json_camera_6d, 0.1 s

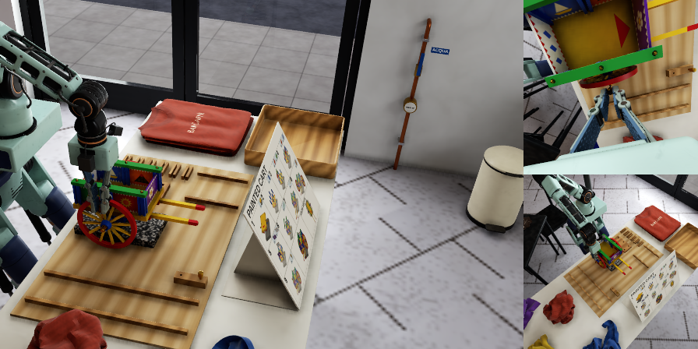R -390 71 1429, -7 82 57, 98 16 -12, 11. Base. Camera 1070, 7 -82 -57
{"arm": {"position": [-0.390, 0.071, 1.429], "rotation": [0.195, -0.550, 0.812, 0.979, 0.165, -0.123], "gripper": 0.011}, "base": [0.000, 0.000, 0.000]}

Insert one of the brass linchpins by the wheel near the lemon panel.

{"arm": {"position": [-0.389, 0.072, 1.430], "rotation": [0.195, -0.549, 0.813, 0.979, 0.163, -0.124], "gripper": 0.000}, "base": [0.000, 0.000, 0.000]}
